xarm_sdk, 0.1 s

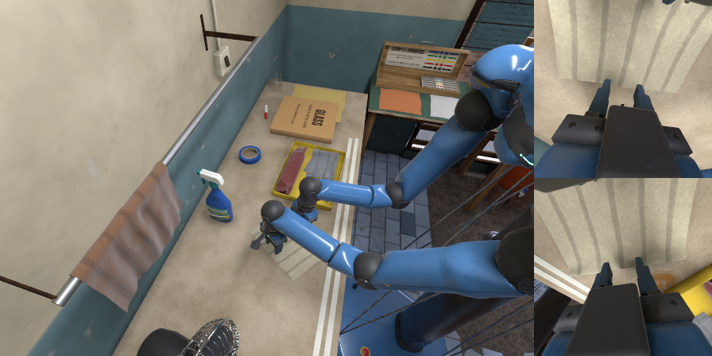R 488 -74 896, 5 7 -100, 78 -62 0, 44. L 569 31 896, -2 -3 -100, -79 62 -1, 44. Base. Camera 455 525 1845, 18 -64 -75, -97 -26 -1
right.set_servo_cartesian([488.0, -73.6, 896.3, -179.7, -5.0, 51.6])
right.set_gripper_position(396)
left.set_servo_cartesian([569.4, 31.0, 895.7, -179.7, -1.9, -128.2])
left.set_gripper_position(394)
base.move(0.0, 0.0, 0.0)

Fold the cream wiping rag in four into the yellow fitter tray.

right.set_servo_cartesian([487.2, -73.6, 885.9, -179.7, -5.0, 51.6])
left.set_servo_cartesian([569.5, 30.0, 885.3, -179.7, -1.9, -128.2])
